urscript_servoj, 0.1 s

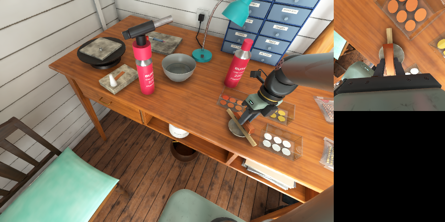R joints 9 10 19 116 6 62 -42, 420 85 63, -14 13 -98, 73 -66 -20, 26. Torso joints 432. Camera -2 186 545, 53 29 -80, 48 -88 0
servoj([0.1591, 0.1776, 0.3233, 2.0221, 0.1119, 1.0758, -0.7345])
rq_move(194)
set_torso([0.432])

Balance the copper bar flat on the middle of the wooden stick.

servoj([0.1580, 0.1854, 0.3230, 2.0287, 0.1100, 1.0617, -0.7358])
rq_move(217)
